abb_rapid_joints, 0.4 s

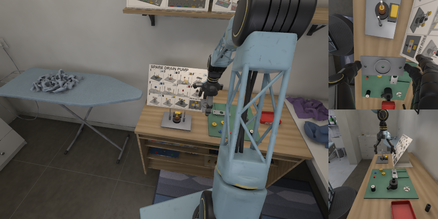R joints 23 29 1 106 0 45 -4, 645 -239 965, -1 1 -100, 95 -32 -1, 114, tips 0 -71 176, 30 95 176, 0 67 179, -30 97 176. Torso joints 485. Camera 19 184 1638, 68 -17 -71, -24 -97 0
MoveAbsJ [22.8,29.0,0.7,106.4,-0.2,45.1,-3.5], vmax, fine, tool0;
g_MoveTo 114.1;
Set_thumb [0.0,-70.7,176.4];
Set_index [30.3,94.8,175.7];
Set_middle [0.0,66.7,178.7];
Set_ring [-30.3,96.9,175.9];
Set_torso [484.8];

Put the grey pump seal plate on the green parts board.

MoveAbsJ [22.4,31.4,-3.9,104.1,2.7,44.7,7.8], vmax, fine, tool0;
g_MoveTo 99.1;
Set_thumb [0.0,-54.8,177.7];
Set_index [30.3,94.9,175.6];
Set_middle [0.0,42.5,178.8];
Set_ring [-30.3,97.3,175.7];
